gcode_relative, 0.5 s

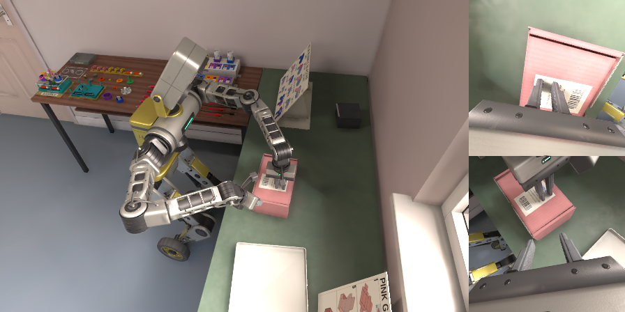R 458 -202 927, 25 52 -81, 94 -35 7, 50. L 531 -65 862, 4 0 -100, -100 -8 -4, 18. Base. Camera 666 -851 1942, -26 61 -75, 94 34 -5

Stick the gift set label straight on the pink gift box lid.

T1 G91 G1 X4.7 Y-53.4 Z4.1 A-10.5 B6.7 C-19.6 S60.3
T2 G91 G1 X-55.6 Y-4.5 Z-3.4
